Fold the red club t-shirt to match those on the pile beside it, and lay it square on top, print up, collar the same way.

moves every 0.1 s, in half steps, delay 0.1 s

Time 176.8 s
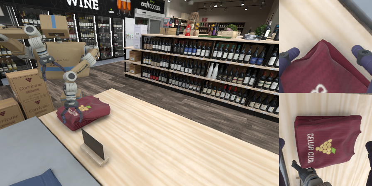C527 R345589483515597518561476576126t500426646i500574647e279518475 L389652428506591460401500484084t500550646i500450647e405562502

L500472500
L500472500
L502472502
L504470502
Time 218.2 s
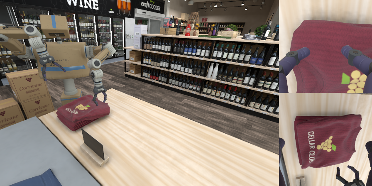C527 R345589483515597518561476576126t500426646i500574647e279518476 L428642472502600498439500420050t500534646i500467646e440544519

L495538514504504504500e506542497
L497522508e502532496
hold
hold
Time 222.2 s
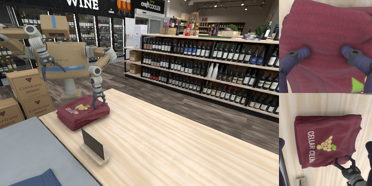C527 R345589483515597518561476576126t500426646i500574647e279518476 L422654478500600500438500422050t500534646i500467646e442554519

L487498509
L489498509
L487496509
L487496509
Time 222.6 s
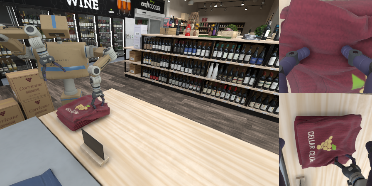C527 R345589483515597518561476576126t500426646i500574647e279518476 L421654480500600500438500422050t500534646i500467646e443554519

L487498509
L489498511
L489498509
hold
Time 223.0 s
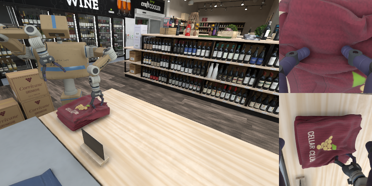C527 R345589483515597518561476576126t500426646i500574647e279518476 L418654481500600500438500422050t500534646i500467646e443554519

L496496504
hold
hold
L498496502
L498492502
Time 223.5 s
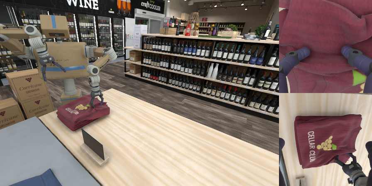C527 R345589483515597518561476576126t500426646i500574647e279518476 L418654482500600500438500422050t500534646i500467646e443554519

L498490502
L498490502
L502492498
L504496496
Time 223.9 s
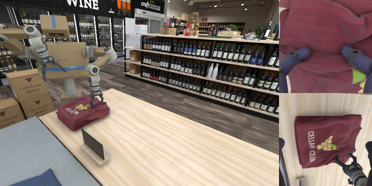C527 R345589483515597518561476576126t500426646i500574647e279518476 L418653482500600500438500422050t500534646i500467646e443554520

L506496495
L506496495
L506496495
L506498495
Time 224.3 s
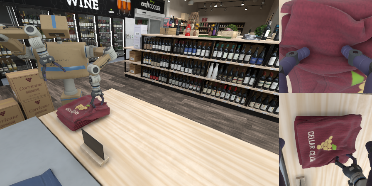C527 R345589483515597518561476576126t500426646i500574647e279518476 L420653480500600500438500422050t500534646i500467646e443553520

L506496495
L506496495
L506496495
L506496495
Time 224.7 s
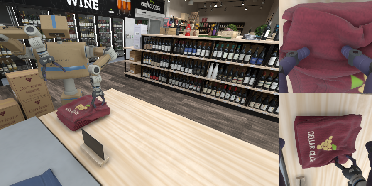C527 R345589483515597518561476576126t500426646i500574647e279518476 L422652479500600500438500422050t500534646i500467646e443553519

L506496495
L506496495
hold
hold
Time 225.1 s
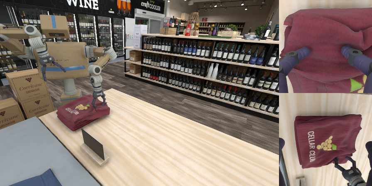C527 R345589483515597518561476576126t500426646i500574647e279518476 L423652477500600500438500422050t500534646i500467646e442554519

hold
L500488502
L502480500
L502476500
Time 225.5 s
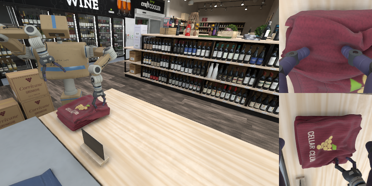C527 R345589483515597518561476576126t500426646i500574647e279518476 L424651477500600500438500422050t500534646i500467646e442553519

L502476498498502500500
L509474491
L517472485
L521474484
